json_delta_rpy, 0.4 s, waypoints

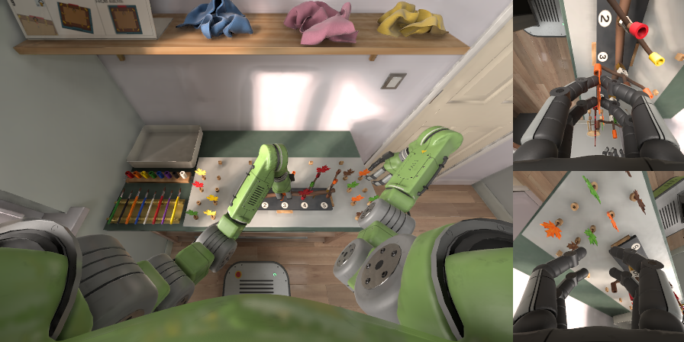R 488 -505 1024, 13 17 -98, -81 59 0, 34, tips 19 -25 146, 18 25 147, -18 25 146, -18 -25 146. L 409 -118 1019, 3 -28 -96, 100 -1 3, 0, tips 19 8 147, 18 -6 147, -18 -7 146, -18 7 146. Base. Head 0 57. Camera 103 -3 1654, 54 0 -84, 0 -100 0

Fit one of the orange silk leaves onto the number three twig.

{"right": {"position": {"x": 0.0, "y": 0.1, "z": 0.1}, "thumb": {"thumb_x": 0.0, "thumb_y": -0.2, "thumb_z": 0.0}, "index": {"index_x": 0.0, "index_y": 0.2, "index_z": -0.2}, "middle": {"middle_x": 0.0, "middle_y": 0.3, "middle_z": 0.1}, "ring": {"ring_x": 0.0, "ring_y": -0.3, "ring_z": 0.1}}, "left": {"position": {"x": 0.0, "y": 0.1, "z": -0.4}, "grip": 0.04, "thumb": {"thumb_x": 0.0, "thumb_y": 4.1, "thumb_z": 0.0}, "index": {"index_x": 0.0, "index_y": -4.0, "index_z": 0.1}, "middle": {"middle_x": 0.0, "middle_y": -4.0, "middle_z": 0.0}, "ring": {"ring_x": 0.0, "ring_y": 4.0, "ring_z": 0.0}}, "base": {"forward": -0.1, "left": 0.0, "turn_left": 0.0}, "head": {"pan": -0.1, "tilt": 0.0}}
